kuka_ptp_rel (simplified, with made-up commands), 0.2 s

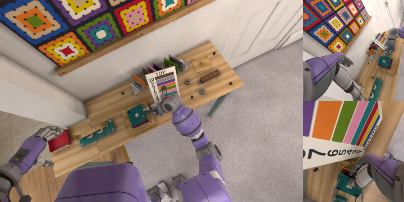R joints 45 22 -6 104 52 -94 130, 529 -130 77, 37 87 -31, -4 -32 -95, 10, tips 15 34 124, 24 58 126, 6 60 125, -10 42 56. L joints 107 60 -34 123 -92 94 -159, 441 197 406, 17 0 -98, -81 58 -14, 96, tips 15 12 123, 21 -106 124, 4 -106 125, -13 -107 122. Torso joints 426. Base. Camera 229 -174 926, 37 -1 -93, -42 -89 -16

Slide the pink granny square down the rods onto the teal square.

R: PTP_REL {A1 -0.15, A2 0.97, A3 0.98, A4 0.32, A5 1.11, A6 -0.44, A7 -1.02}
L: PTP_REL {A1 0.05, A2 -0.04, A3 -0.02, A4 0.04, A5 -0.01, A6 0.04, A7 0.07}
